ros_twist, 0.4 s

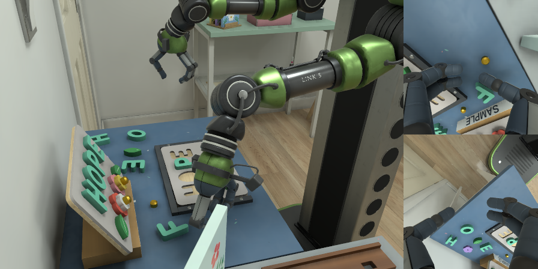R 376 -289 881, 0 0 -100, -66 75 0, 50, tips 0 -34 131, 12 33 132, -12 33 132. L 486 222 796, -1 -1 -100, 81 59 -1, 24, tips 0 21 129, 12 -20 131, -12 -20 131. Base. Camera 709 667 1268, -35 -79 -50, -91 41 0

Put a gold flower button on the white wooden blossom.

right_twist: {linear: {x: 0.000, y: 0.001, z: 0.000}, angular: {x: 0.00, y: 0.00, z: 0.00}}
right_gripper: {position: 0.050}
right_thumb: {thumb_x: 0.000, thumb_y: 0.000, thumb_z: 0.000}
right_index: {index_x: 0.000, index_y: 0.000, index_z: 0.000}
right_middle: {middle_x: 0.000, middle_y: 0.000, middle_z: 0.000}
left_twist: {linear: {x: 0.019, y: 0.034, z: -0.020}, angular: {x: 0.00, y: 0.01, z: -0.13}}
left_gripper: {position: 0.025}
left_thumb: {thumb_x: 0.000, thumb_y: 0.000, thumb_z: 0.000}
left_index: {index_x: 0.000, index_y: 0.000, index_z: 0.000}
left_middle: {middle_x: 0.000, middle_y: 0.000, middle_z: 0.000}
cmd_vel: {linear: {x: 0.000, y: 0.000}, angular: {z: 0.000}}
